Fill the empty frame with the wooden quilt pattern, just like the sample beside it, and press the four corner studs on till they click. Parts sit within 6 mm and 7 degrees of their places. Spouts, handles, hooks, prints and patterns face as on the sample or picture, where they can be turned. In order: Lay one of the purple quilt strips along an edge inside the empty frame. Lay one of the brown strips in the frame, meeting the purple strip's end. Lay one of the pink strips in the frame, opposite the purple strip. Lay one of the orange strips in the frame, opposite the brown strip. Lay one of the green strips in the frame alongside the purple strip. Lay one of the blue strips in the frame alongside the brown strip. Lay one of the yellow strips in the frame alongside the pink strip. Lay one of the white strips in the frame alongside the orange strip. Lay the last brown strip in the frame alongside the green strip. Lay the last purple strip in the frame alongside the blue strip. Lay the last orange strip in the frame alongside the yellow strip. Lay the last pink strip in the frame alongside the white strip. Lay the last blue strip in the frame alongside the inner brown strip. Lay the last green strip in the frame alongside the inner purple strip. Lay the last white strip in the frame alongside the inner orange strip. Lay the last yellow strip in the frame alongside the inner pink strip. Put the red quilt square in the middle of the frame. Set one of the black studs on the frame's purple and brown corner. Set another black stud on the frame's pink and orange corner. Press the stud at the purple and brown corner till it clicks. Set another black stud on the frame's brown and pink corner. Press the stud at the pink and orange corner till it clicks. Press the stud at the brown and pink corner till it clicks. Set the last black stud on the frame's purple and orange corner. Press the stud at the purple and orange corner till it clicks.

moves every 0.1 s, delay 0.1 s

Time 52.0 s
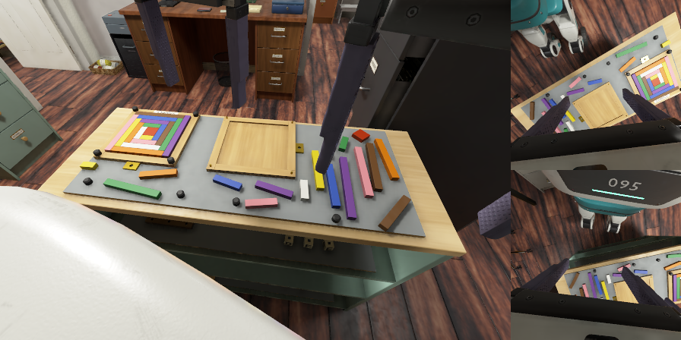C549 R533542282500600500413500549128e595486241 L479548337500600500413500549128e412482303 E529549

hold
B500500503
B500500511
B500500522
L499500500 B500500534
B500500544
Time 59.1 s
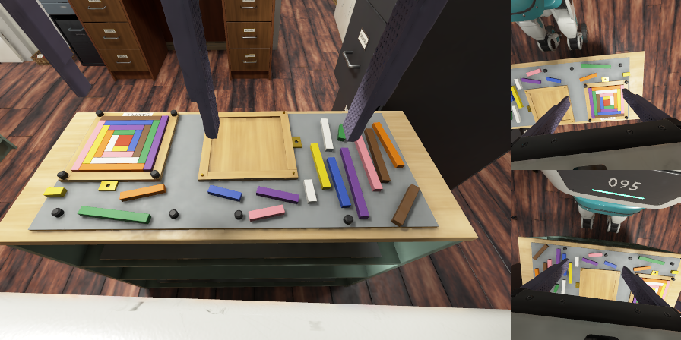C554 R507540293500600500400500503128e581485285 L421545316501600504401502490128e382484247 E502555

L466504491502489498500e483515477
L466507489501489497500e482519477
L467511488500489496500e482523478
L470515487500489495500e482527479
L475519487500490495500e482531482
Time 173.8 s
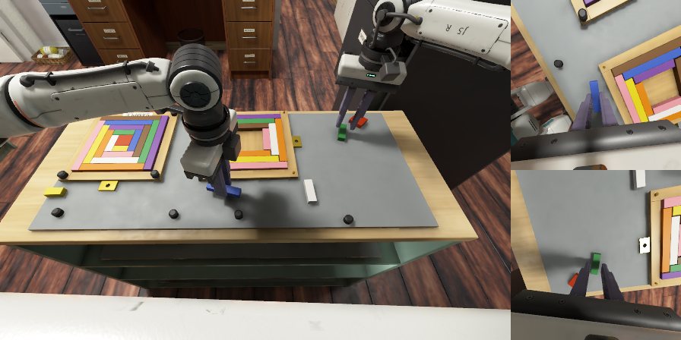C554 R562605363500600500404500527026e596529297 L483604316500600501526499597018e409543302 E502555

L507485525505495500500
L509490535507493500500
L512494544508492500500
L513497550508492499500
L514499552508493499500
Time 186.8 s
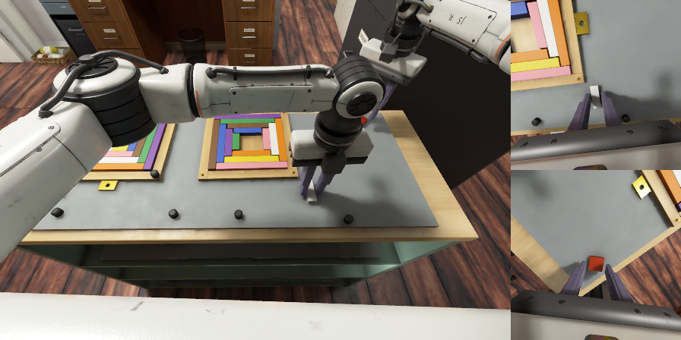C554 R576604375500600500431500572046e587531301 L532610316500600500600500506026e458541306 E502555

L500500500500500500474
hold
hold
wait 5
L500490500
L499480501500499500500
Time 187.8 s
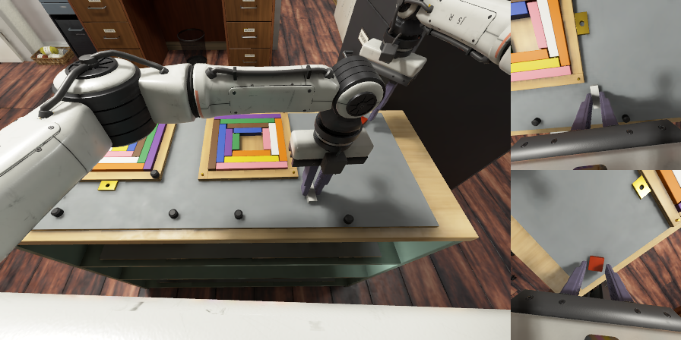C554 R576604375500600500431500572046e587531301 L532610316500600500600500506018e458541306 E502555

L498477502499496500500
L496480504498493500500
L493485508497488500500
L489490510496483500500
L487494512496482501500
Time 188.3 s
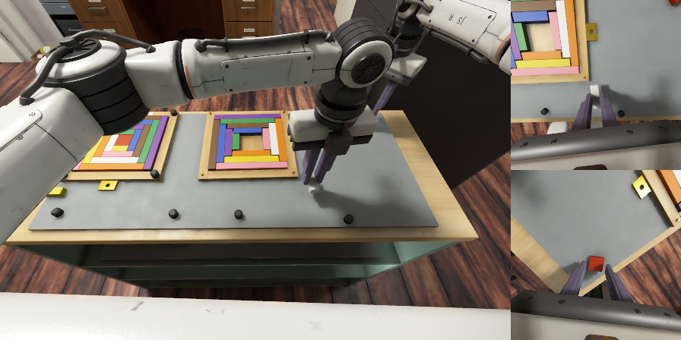C554 R576604375500600500431499572046e587531301 L530600318500600497598500520018e455537307 E502555

L485497514496482501500
L484499515497482502500
L484500515497482502500
L485500515496482502500
L485500515496482502500
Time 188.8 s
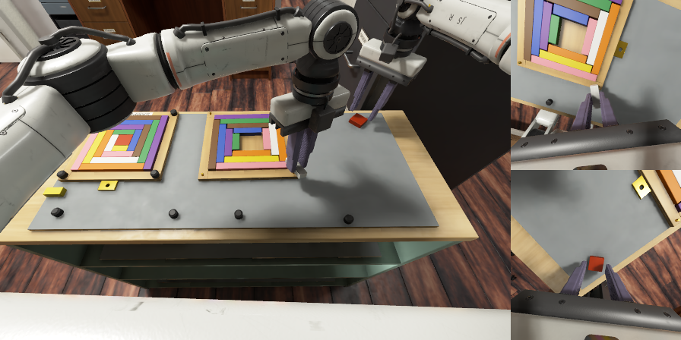C554 R576604375500600500431499572046e587531301 L521598326500599490585505552018e450538308 E502555

L484500515497482502500e491496501
L484500514497482502500
L485500515496482503500
L485500515496482503500
L485500515497482504500
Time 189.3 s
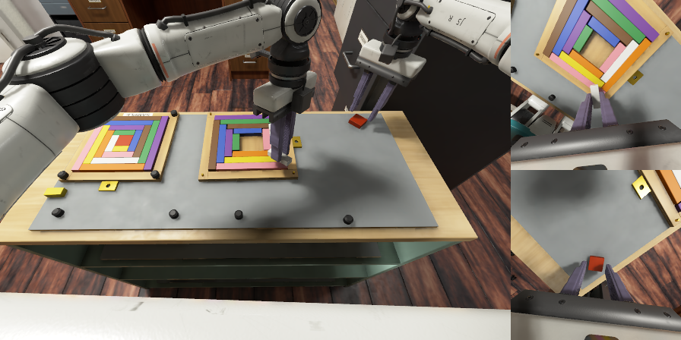C554 R576605375500600500431499572046e587532301 L513599334501598482562514577018e447537308 E502555

L484500514497482504500
L485500514496483504500
L484500515496483504500
L485501515497482504500
L485502515497482505500
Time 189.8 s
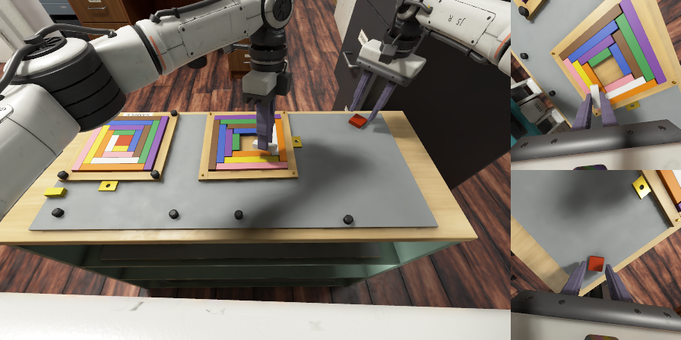C554 R576605375500600500431500572046e587532301 L504599342501597475532523592018e448537308 E502555

L486505513496483505500
L488508511497483505500
L491511508498486505500
L494511506498489504500
L498507503499494502500
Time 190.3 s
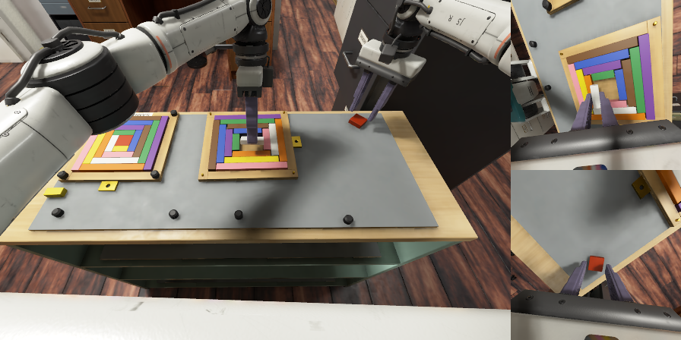C554 R576605375500600500431500572046e587532301 L498603348501595470501530595018e454539307 E502555

hold
hold
hold
L500503500500500495500
L500505499500500491500
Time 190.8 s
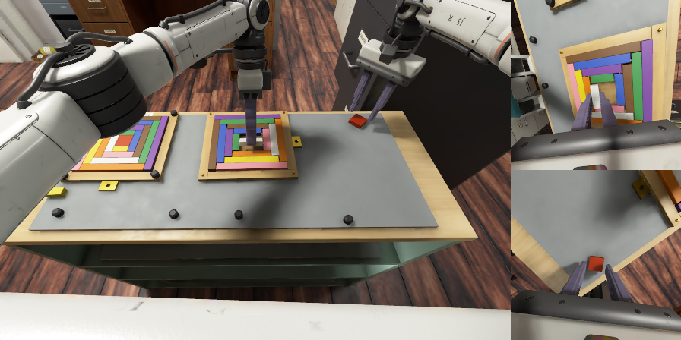C554 R576605375500600500431499572046e587532301 L498604348501595469497531595018e452539308 E502555

L499504499499500493500
L498502499
L500504499500500504500
L500507499500500509500
L502508499500500507500
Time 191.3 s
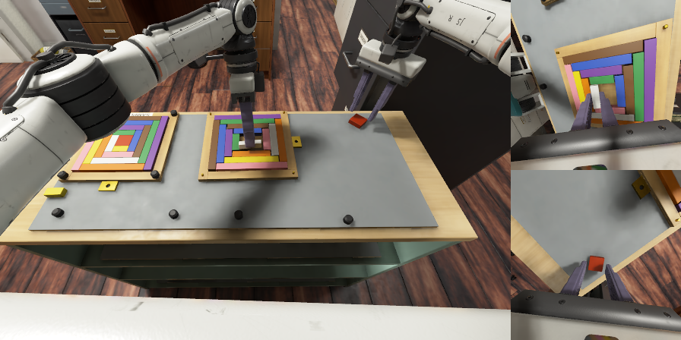C554 R576605375500600500431500572046e587532301 L497607348505595469498532595018e452541307 E502555

L502506500
L500504500
hold
hold
L500501500500500500510
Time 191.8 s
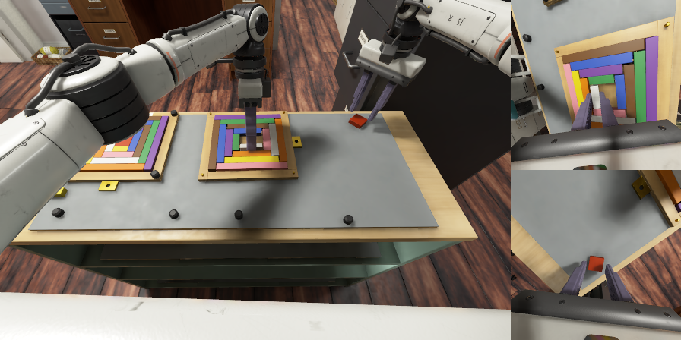C554 R576605375500600500431499572046e587532301 L498609348501595469497531595018e454542307 E502555

L501501500500500500508
hold
hold
hold
hold
L500499499
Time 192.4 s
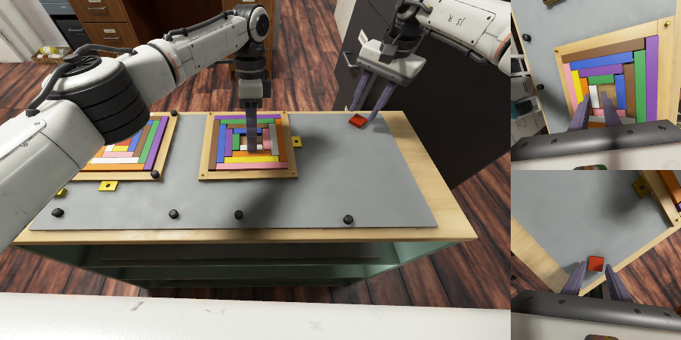C554 R576605375500600500431500572046e587532301 L498609348501595469497531595026e454542307 E502555

L500499496
L500500493
L500500494
hold
hold
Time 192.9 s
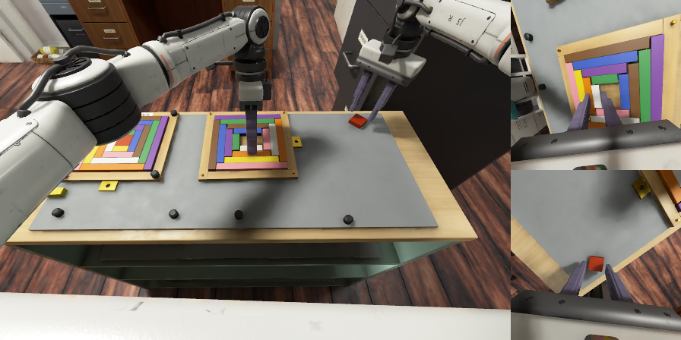C554 R576605375500600500431500572046e587532301 L498609346501595469497531595027e451542308 E502555

L500499501
L500498502
L500496502
L499494501
L493489499e487490502
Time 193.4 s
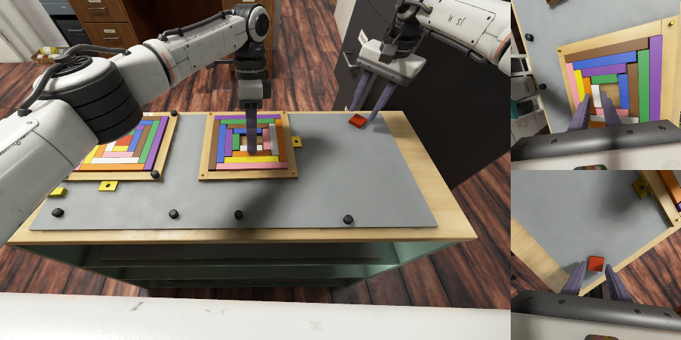C554 R576605375500600500431500572046e587532301 L498607346501595469497531595026e451541308 E502555

L486484496501500500500e474490504
L474484494503500500500
L464488490504500500500
L455493488503500500500
L451497486503500500500
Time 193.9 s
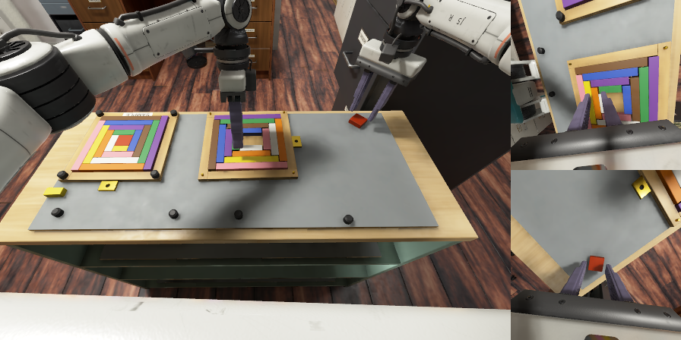C554 R576605375500600500430499572046e587531301 L485600343501597474497526596026e427539308 E502555

L449499485503500500500
L448500485503500500500e446499481
L447500486502500501500e451498478
L448500486502500501500e453498474
L448501486503500500500e455497471
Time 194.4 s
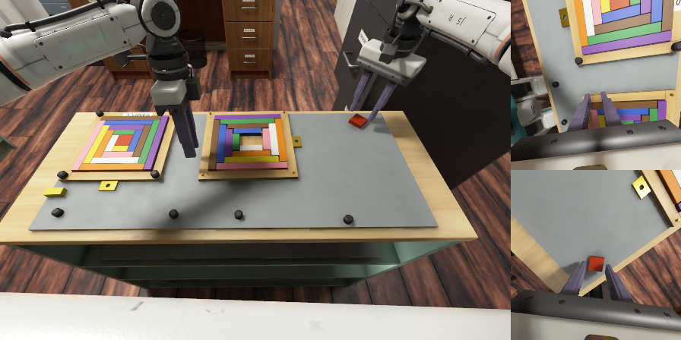C554 R576605375500600500431499572046e587532301 L457600335501598480497520598026e398539297 E502555

L448500486503500500500
L448499486503500501500
L449500485503500501500
L449500486503500500500
L449500486503500500500
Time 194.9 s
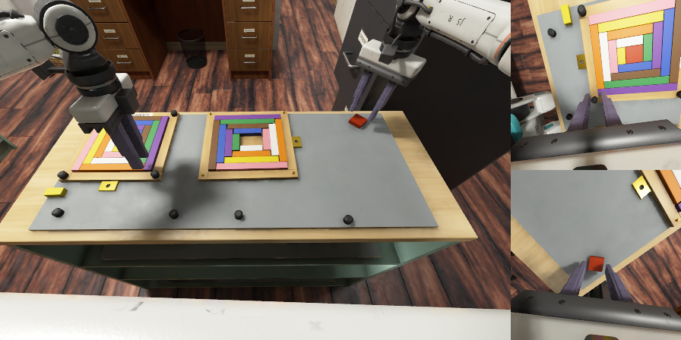C554 R576605375500600500431499572046e587532301 L429600327501599487497513599026e377538277 E502555

L449500486503500501500
L448500486503500501500
L448501486504500500500
L450503486504500500500
L454505487503500501500
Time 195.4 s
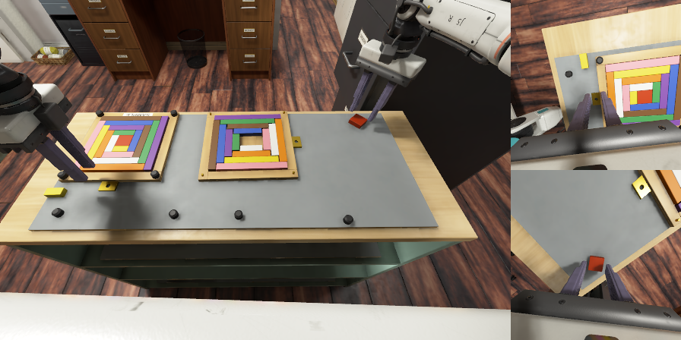C554 R576605375500600500431499572046e587532301 L400600319501600494497506600026e366536254 E502555

L460507489503500501500
R500500501 L471510492503500500500
L481511495502500500500
L491508498501500501500
hold
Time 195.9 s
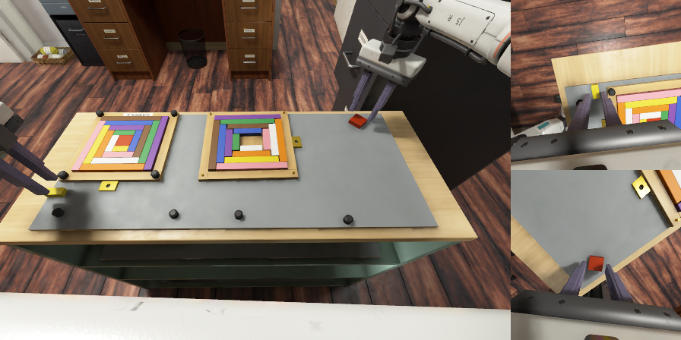C554 R576605375500600500430499572046e587532301 L384605315500600499497501600026e363535243 E502555

hold
hold
L501507500500501500500
L501513500500502500500
L500513500
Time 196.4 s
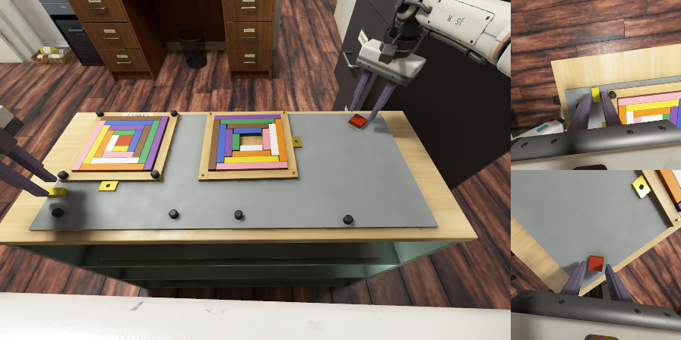C554 R576605375500600500431500572046e587532301 L384607315500600499498501600026e363535243 E502555

L500509500
L500505500
hold
hold
hold
L500500500500500500474
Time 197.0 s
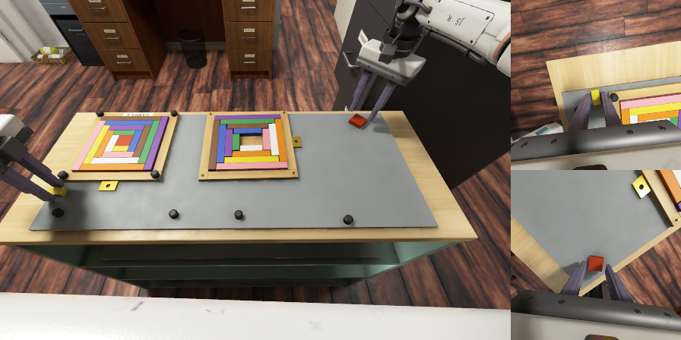C554 R576605375500600500431500572046e587532301 L384611315500600499499501600026e363535243 E502555

hold
hold
hold
hold
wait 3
L500490500
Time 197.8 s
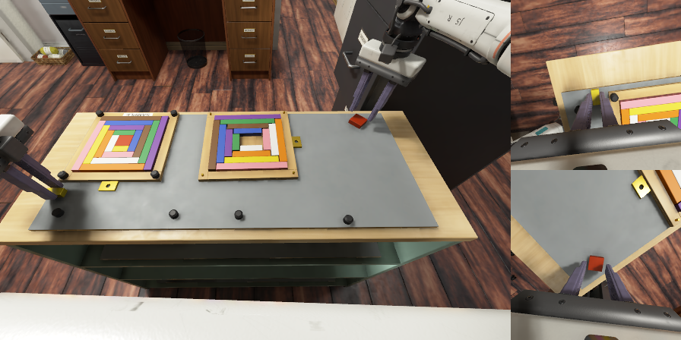C554 R576605375500600500431500572046e587532301 L384611315500600499499501600018e363535243 E502555

L501480500
L507476502500503499500
L515478505500508498500
L526483509500513498500
L536488513501516497500
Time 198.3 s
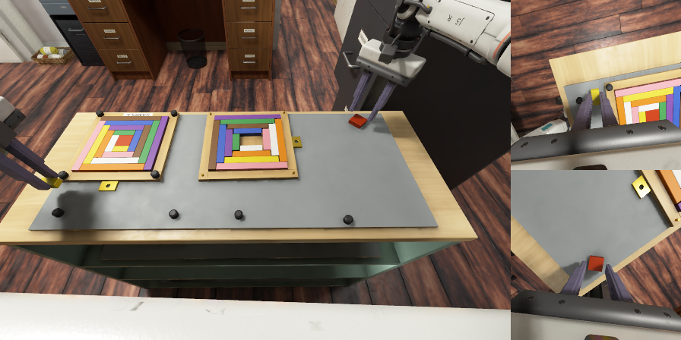C554 R576605375500600500431500572046e587532301 L390600317502600500510500600018e364535246 E502555

L545492515501518496500e506501528
L551496517501519496500e510500534
L553498518501519497500
L553500518502518496500
L553501518502518496500
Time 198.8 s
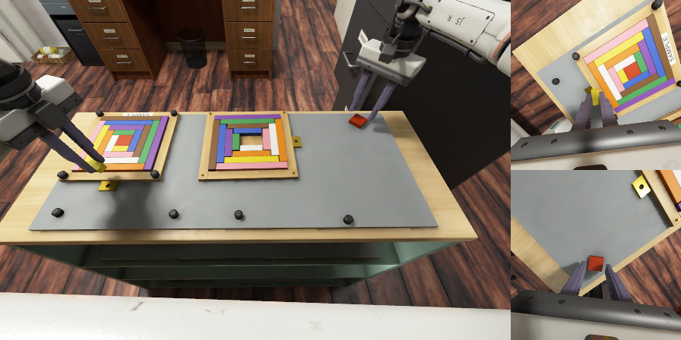C554 R576605375500600500431500572046e587532301 L417597326508600500543497590018e370536264 E502555

L553501518502518496500
L553500518503518496500
L553499518503518496500e525502534
L553499517503518496500e527500533
L553500518503518496500
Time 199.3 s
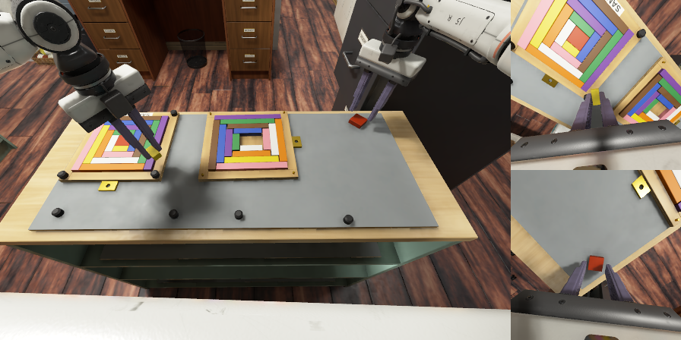C554 R576604375500600500431500572046e587531301 L447597336515599500571490570018e383538284 E502555

L552501518504518497500
L553499518504518497500
L553499518504518496500
L553500518505518496500
L553502518505518496500e540501521
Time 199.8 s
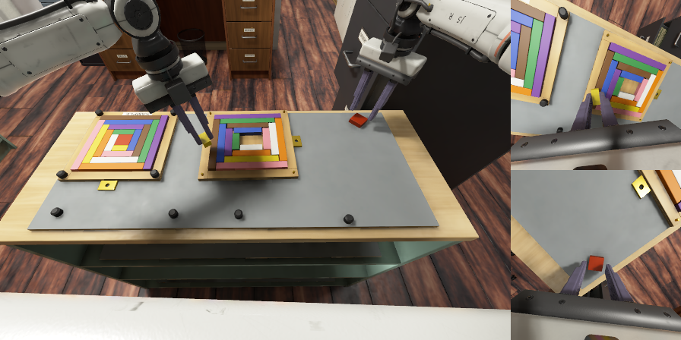C554 R576604375500600500431500572046e587531301 L476597346521598500589481541018e403540299 E502555

L552503518505518496500e542500519
L547506516505517496500e537501514
L540510513506517497500e531506509
L529512511505514497500
L519513507504511497500
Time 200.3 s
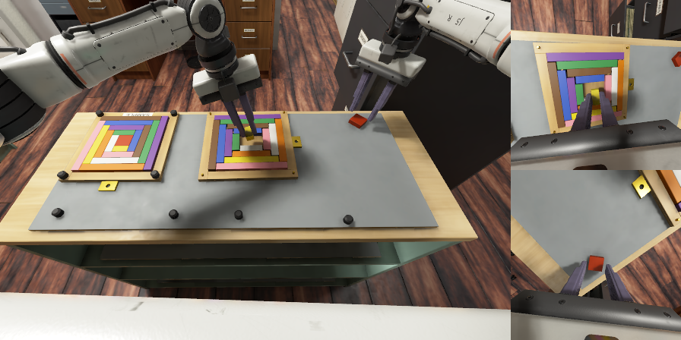C554 R576605375500600500431500572046e587532301 L499602353526596500596474509018e423542306 E502555

L509509504
hold
L499500500500500500500
hold
hold
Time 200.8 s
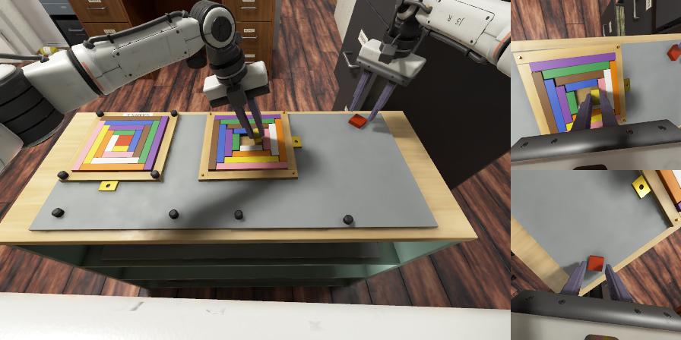C554 R576605375500600500430500572046e587532301 L501604354528596501596472503018e424544306 E502555

R500508500 L500503500
R500514500 L500506500
R500514500 L500509500
R500509501 L500509500
R500505500 L501508500
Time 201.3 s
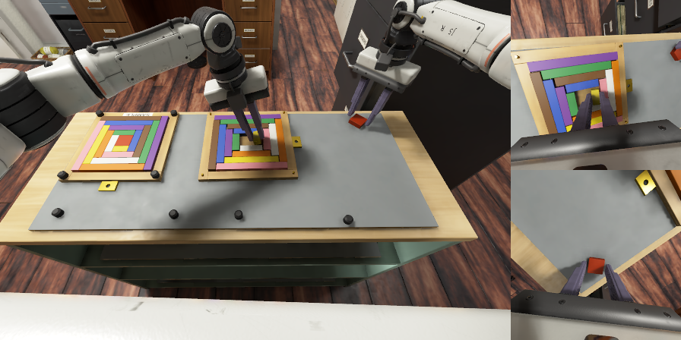C554 R576610376500600500431500572046e586534301 L501607354528596501596472503018e424545306 E502555

L501506500
hold
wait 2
R500500500500500500460 L500500500500500500510
R500500500500500500460 L500500500500500500508
R500500500500500500460
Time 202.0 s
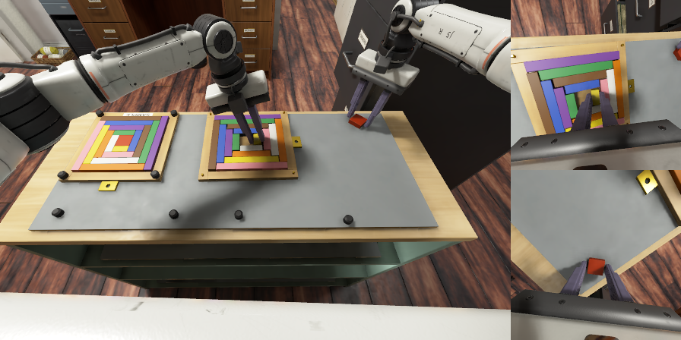C554 R576610375500600500431499572046e586535301 L501609354528596501596472503018e424546306 E502555

hold
hold
R500500500499500500490
R500500500500500500490 L502500500
R499500500500500500490 L506500500
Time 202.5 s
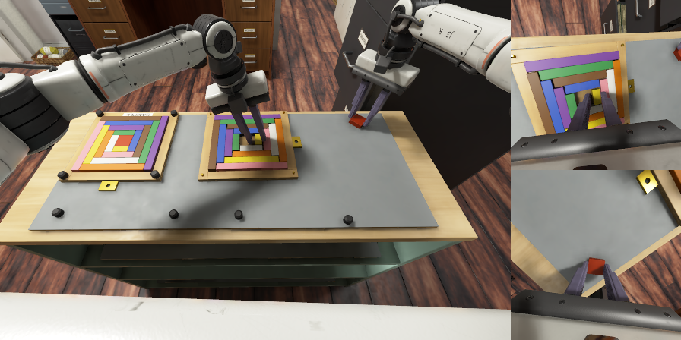C554 R576610375500600500431500572038e586535301 L502609354528596501596472503026e425546306 E502555

L507500500
hold
hold
hold
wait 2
R501490501 L498499500
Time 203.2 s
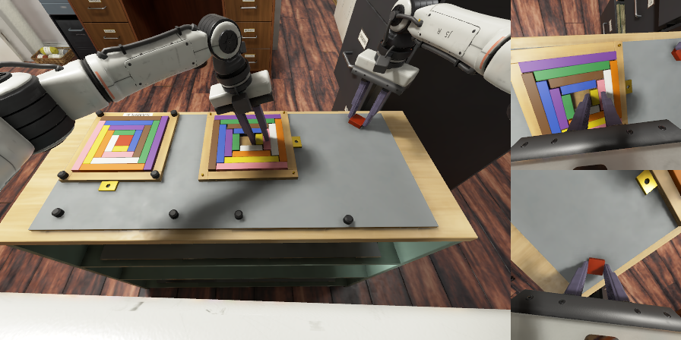C554 R576610375500600500430500572038e585535301 L503609354528596501596472503026e426546307 E502555

R500481500 L497499500
R495476499500501500500 L498497500
R490478497500503500500 L499494499
R482482495500506500500 L494488497499498501500
R475487493500508500500 L486483494499495502500
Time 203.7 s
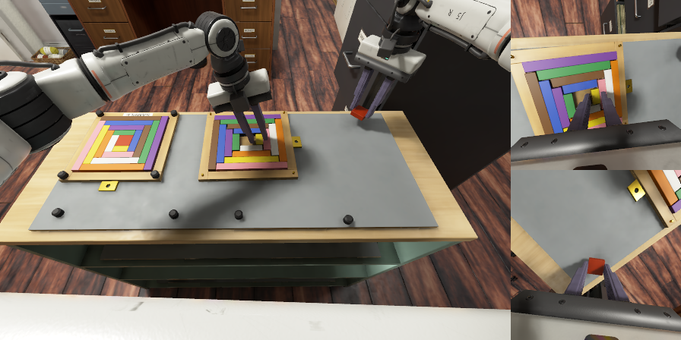C554 R573601375500600500433500574038e587529301 L502607354528596501596472504026e424545306 E502555

R468493491499509500500 L475484489498491503500
R464496491499509500500 L465489484497488504500e470491493
R462498491500508500500 L457494480496486504500e462492488
R463499490500508501500 L452496477496486504500
R464500490500509501500 L450499476497486504500
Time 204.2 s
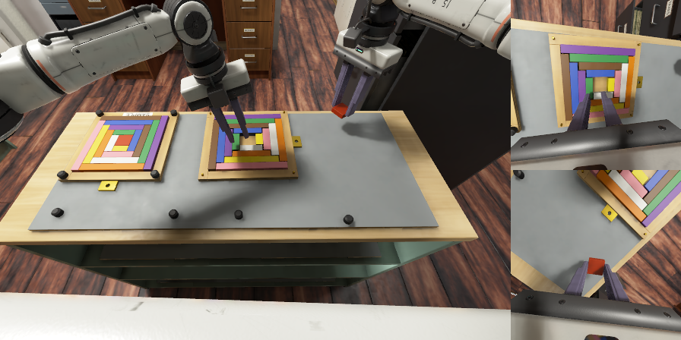C554 R555597370501600500446500584038e584526301 L485600346522598502595479524026e406541301 E502555

R463500490500509501500 L450500476497487504500
R463500490500509500500e487495503 L449501476497487504500
R463500491500509500500e484494503 L450500476497486504500
R463500491500509500500 L450500476497486505500
R463500490500508501500 L450500477497486505500
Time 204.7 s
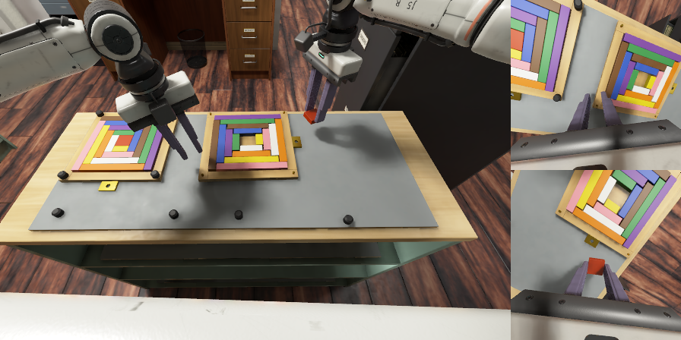C554 R535597365500600500461500592038e576524303 L457600333514599503586486549026e385540286 E502555

R463500490500508501500 L450500477498487504500
R464500490500509500500 L450500476498487504500e471492463
R464500491500509500500 L449501476499486505500
R463500491500509500500 L450500477499486505500
R463501491500509501500 L450500477499486504500
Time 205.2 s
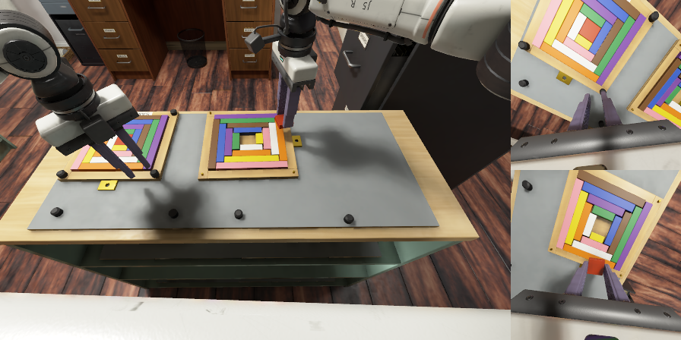C554 R515597359500600500477500597038e565523305 L430599320505600503571494570026e370536265 E502555

R464503490500508501500 L450500477499486504500
R467506492500508500500 L450501476499486504500
R472510493500508500500 L451503477500486505500
R480513495501507500500 L455506479500487505500
R487514497501506500500 L462508482500487504500
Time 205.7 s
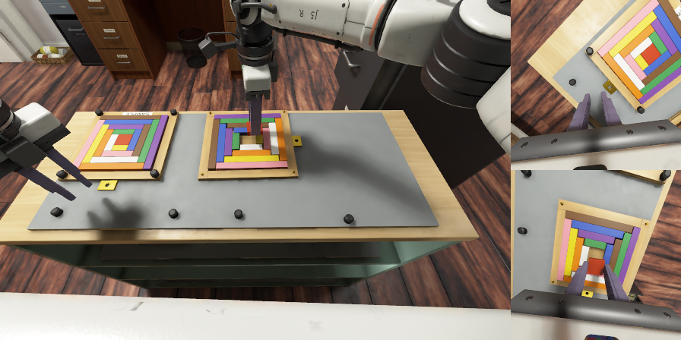C554 R497600355500600500493500600038e553526305 L403600307497600503550499586026e363534241 E502555

R493509498 L472510487500488503500
L482511491501491503500
L491508496
R501500500 L497503499500499501500
hold
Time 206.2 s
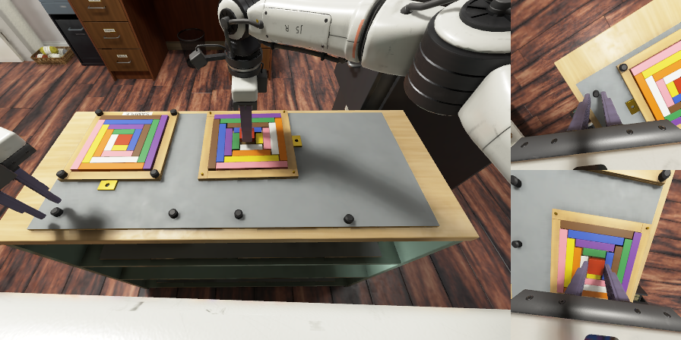C554 R495603354500600500497500600038e551527305 L392605302492600503536500593026e362533233 E502555

hold
R501503500 L500507500
R501506500 L500513501
R501508500 L500513501
R500508500 L500509500
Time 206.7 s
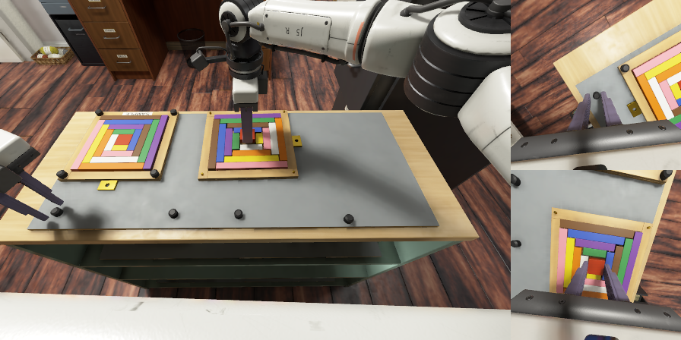C554 R495605354500600500497500600038e552528305 L391608302492600503536500593026e362533234 E502555

R500506500 L500505500
R500505501
hold
hold
hold
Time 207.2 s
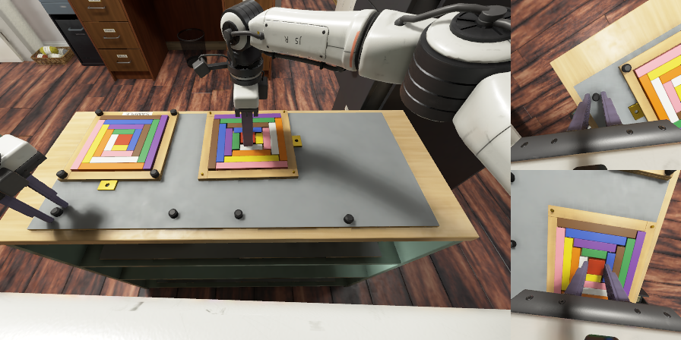C554 R495607354500600500497500600038e551530305 L391610302492600503536500593026e362533234 E502555

R500500500500500500510 L500500500500500500474
R500500500500500500508
hold
hold
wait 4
R500498500 L500489500
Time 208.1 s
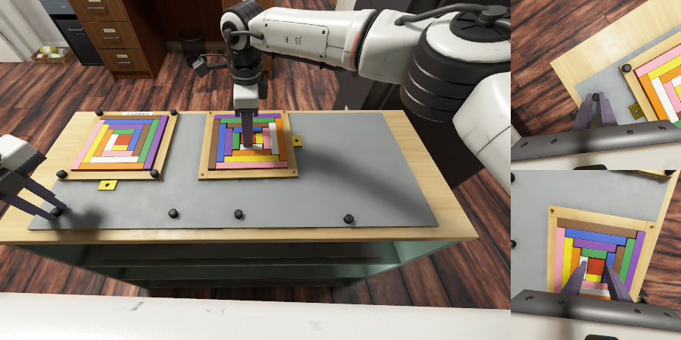C554 R495607354500600500497500600046e551530305 L391610302492600503536500593017e362533234 E502555

R500494499500500500481 L501479501
R503488496 L505476505
R508484492 L511478511500501500500
R514485487500499500500 L518482519500502500500
R519489481 L526487527500503500500e506503541
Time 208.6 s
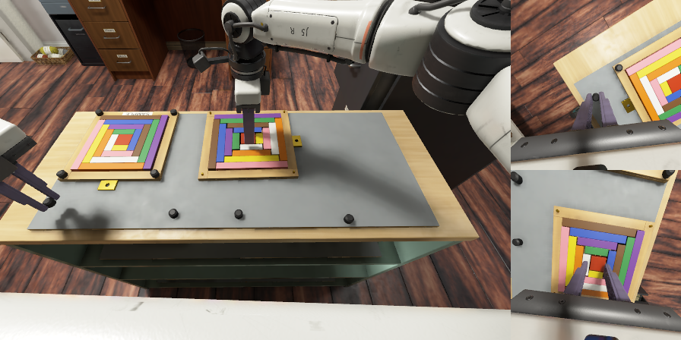C554 R498602352500600501496499600027e558525305 L395600306492600503537500593017e363533240 E502555

R524493476499498500500 L532493534500503500500e509502549
R527497473 L536497538500504500500
R528499472499499500500 L538498539500504500500
R528499472499498500500 L538499540501503500500
R528500472e533491490 L538500540501503500500
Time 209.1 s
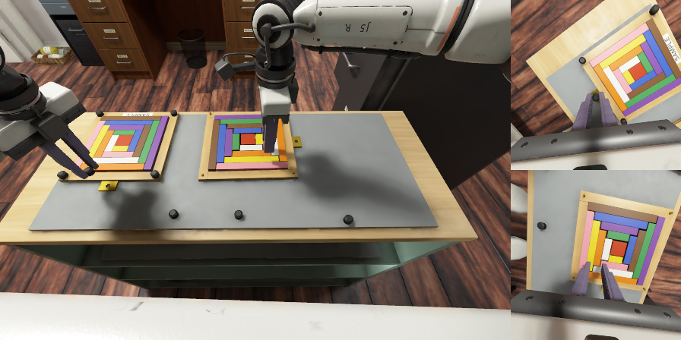C554 R511600338500600501493499600027e579520302 L413597325492600503543501590017e372536268 E502555

R528500472499499499500 L538500539501503500500
R528500471499498499500 L537500539501503500500
R528500472499498500500 L537500540501503500500
R528500472 L538500540501504500500e538496536
R527500472499499500500 L538500540501504500500
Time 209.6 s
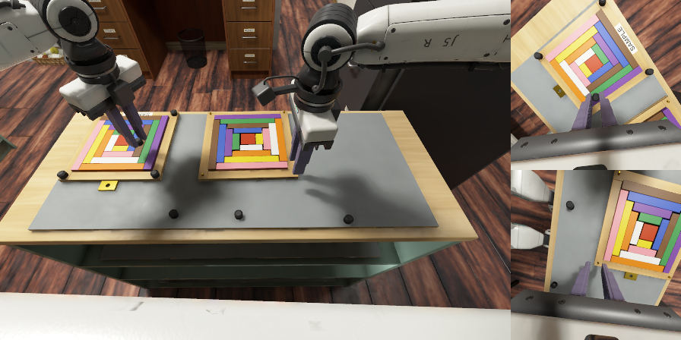C554 R526599323500600501490499600027e597517294 L434597347492600503548501588017e391537291 E502555

R527501472499498499500 L537500540501503500500
R528501472499498499500 L537501540501503500500
R528501472 L537502540502504500500
R527502473499498500500 L537504539502504500500
R525505475 L533507536501503500500
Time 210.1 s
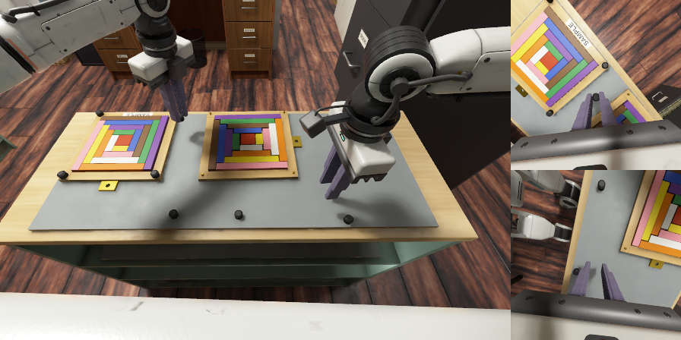C554 R541600307500600500487500599027e613518283 L455598368492600503554501584017e419536306 E502555

R521508479500498499500 L528511532501503500500
R515511484 L520515524502503500500
R510512489499499500500 L513517516502502500500
R505508495 L505512509
hold
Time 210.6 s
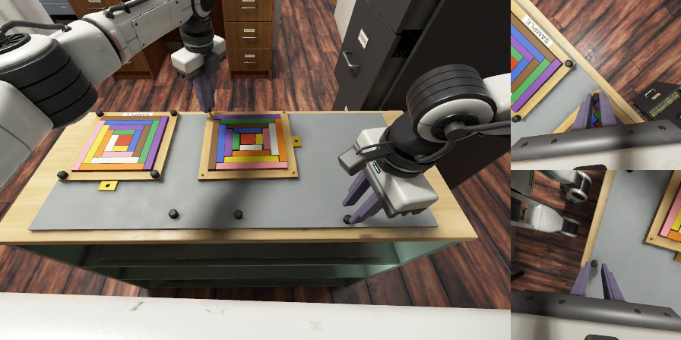C554 R550605298500600500485500599027e620522276 L467605380493600504557501582017e442537309 E502555

hold
hold
R500508500e498498502 L499502500
R500515500e497504504 L498503500
R500514500e499506503 L498504501
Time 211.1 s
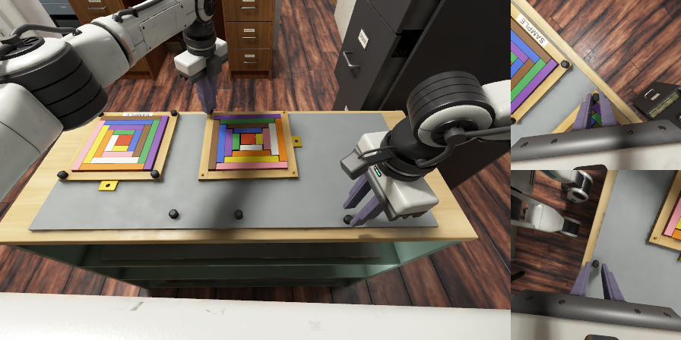C554 R550607298500600500484500599027e620522277 L466605381493600505557500582017e441538309 E502555

R500509500 L500504501
R500504500 L501505500500501500500
L501506500
R500501500
L501507499
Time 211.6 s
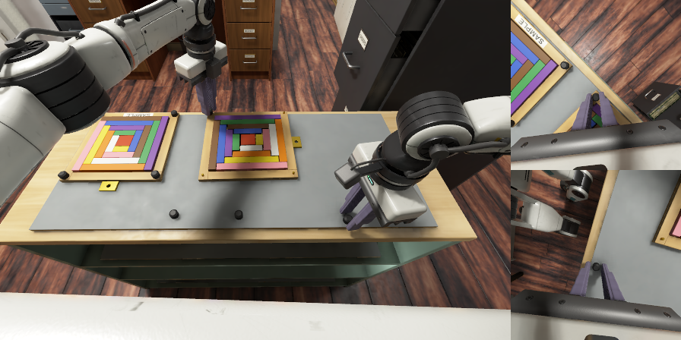C554 R550611298500600500484500599027e620524277 L466607382492600505558500581017e442538309 E502555

hold
hold
hold
hold
R500500502
